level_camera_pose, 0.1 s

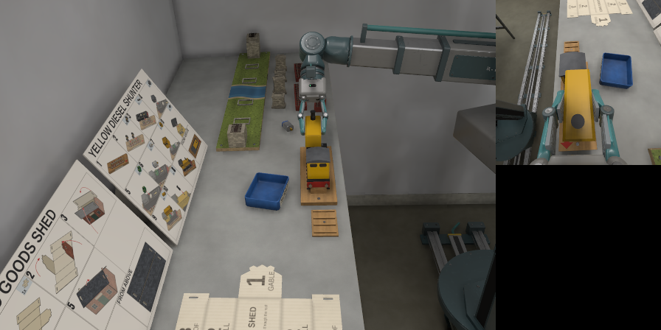R 113 640 1047, -8 66 -75, -99 0 10, 39. Base. Camera 767, -5 58 82, 100 9 0
R528660512492566425401500510039 B500500500

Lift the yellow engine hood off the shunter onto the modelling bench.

R516660516486566426402500519033
